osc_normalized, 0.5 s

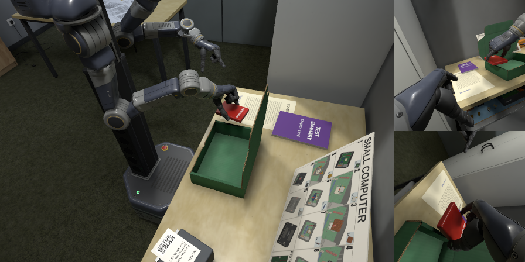R 459 -21 124, 53 -5 -85, 16 99 4, 48, tips 16 3 125, 16 88 126, 6 45 63, -10 43 56, -22 42 51. L 294 226 131, 32 -48 -82, -93 2 -37, 71, tips 15 12 123, 15 -104 124, 6 -44 75, -10 -40 67, -21 -39 59. Base. Camera 654 -724 786, -31 61 -73, 93 37 -9

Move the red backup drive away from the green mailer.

[-0.044, -0.619, 0.010, -0.001, -0.003, -0.566, 0.32, 0.000, 0.000, 0.000, 0.000, 0.000, 0.000, 0.000, 0.000, 0.000, 0.000, 0.000, 0.000, 0.000, 0.000, 0.000, 0.000, 0.000, 0.000, 0.000, 0.000, 0.000, -0.48, 0.000, 0.000, 0.000, 0.000, 0.000, 0.000, 0.000, 0.000, 0.000, 0.000, 0.000, 0.000, 0.000, 0.000, 0.000, 0.000, 0.000, 0.000]
